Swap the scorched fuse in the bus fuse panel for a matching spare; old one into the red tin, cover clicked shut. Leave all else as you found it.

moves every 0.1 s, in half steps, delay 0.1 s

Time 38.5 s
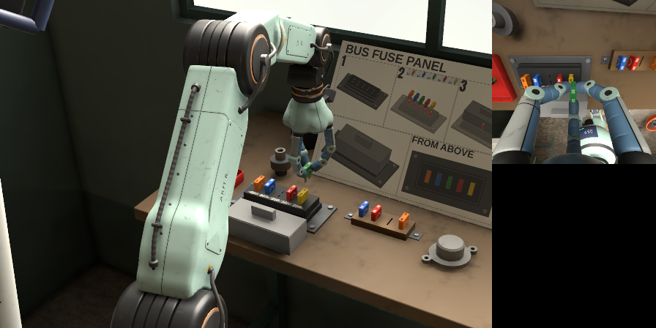C530 R521687566500600500546500411018t500487646i510505646m477513645e491597489

R449510522t500507497m504497499
R463518513
R480528508
R491534503
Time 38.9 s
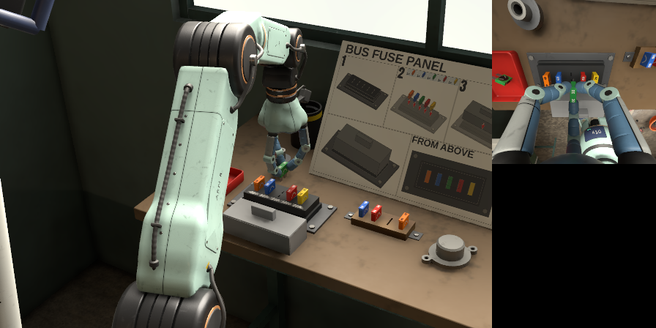C530 R510690570500600500546500411018t500487646i510505646m476513645e487599491

R497532500
R500524500
R501514499
hold
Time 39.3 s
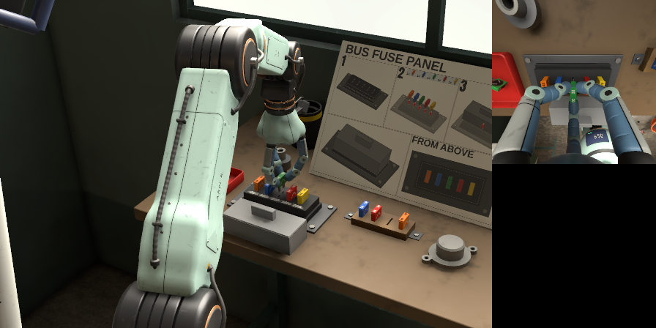C530 R510696570500600500546500411018t500487646i510505646m476513645e487601493

R500500500
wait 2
R499504499500498500500
R496506499500496500500i494492496m503497499
R496506499
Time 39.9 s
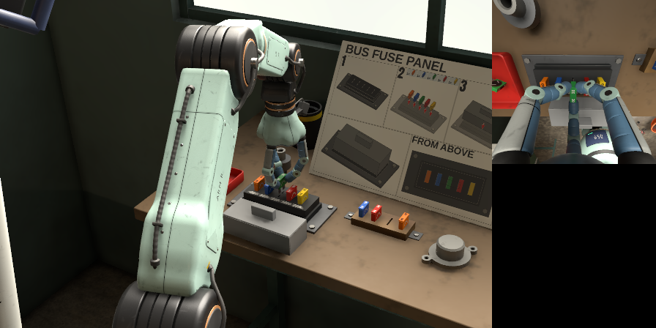C530 R510696570500600500547500412018t500487646i510505646m476513645e487601493

R499506499
R500506500
R500506500
R500508500
